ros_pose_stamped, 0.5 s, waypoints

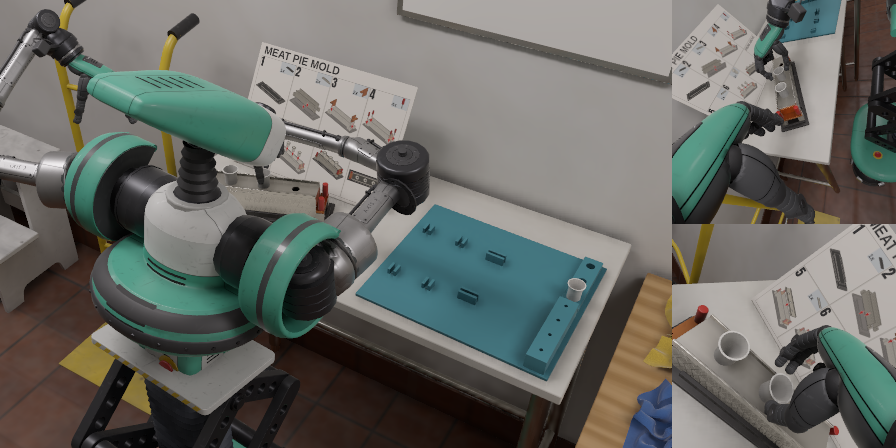R 423 180 108, 4 -1 -100, 81 59 3, 41, tips 15 18 124, 24 74 126, 6 73 125, -10 42 64, -21 38 58. L 245 461 229, -19 -15 -97, -62 78 0, 96, tips 15 12 123, 21 -106 124, 4 -106 125, -13 -107 122, -28 -104 102. Base. Camera -648 -762 1105, 64 44 -63, 58 -82 2
right_pose: {position: {x: 0.4225, y: 0.1805, z: 0.1082}, orientation: {x: 0.453, y: 0.891, z: 0.005, w: 0.018}}
right_gripper: {position: 0.0407}
right_thumb: {thumb_x: 0.0148, thumb_y: 0.0176, thumb_z: 0.1238}
right_index: {index_x: 0.0243, index_y: 0.0736, index_z: 0.1256}
right_middle: {middle_x: 0.0060, middle_y: 0.0730, middle_z: 0.1250}
right_ring: {ring_x: -0.0102, ring_y: 0.0415, ring_z: 0.0641}
right_little: {little_x: -0.0212, little_y: 0.0378, little_z: 0.0577}
left_pose: {position: {x: 0.2450, y: 0.4612, z: 0.2287}, orientation: {x: 0.327, y: -0.937, z: 0.040, w: 0.116}}
left_gripper: {position: 0.0960}
left_thumb: {thumb_x: 0.0151, thumb_y: 0.0120, thumb_z: 0.1231}
left_index: {index_x: 0.0211, index_y: -0.1057, index_z: 0.1242}
left_middle: {middle_x: 0.0040, middle_y: -0.1062, middle_z: 0.1253}
left_ring: {ring_x: -0.0125, ring_y: -0.1069, ring_z: 0.1216}
left_little: {little_x: -0.0281, little_y: -0.1044, little_z: 0.1022}
base: {forward: 0.0000, left: 0.0000, turn_left: 0.000}

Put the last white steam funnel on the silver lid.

right_pose: {position: {x: 0.4385, y: 0.0991, z: 0.1399}, orientation: {x: 0.516, y: 0.856, z: 0.005, w: 0.016}}
right_gripper: {position: 0.0488}
right_thumb: {thumb_x: 0.0149, thumb_y: 0.0155, thumb_z: 0.1238}
right_index: {index_x: 0.0233, index_y: 0.0786, index_z: 0.1256}
right_middle: {middle_x: 0.0060, middle_y: 0.0788, middle_z: 0.1255}
right_ring: {ring_x: -0.0102, ring_y: 0.0405, ring_z: 0.0650}
right_little: {little_x: -0.0208, little_y: 0.0378, little_z: 0.0576}
left_pose: {position: {x: 0.2450, y: 0.4608, z: 0.2287}, orientation: {x: 0.327, y: -0.937, z: 0.040, w: 0.115}}
base: {forward: 0.0002, left: -0.0002, turn_left: 0.001}
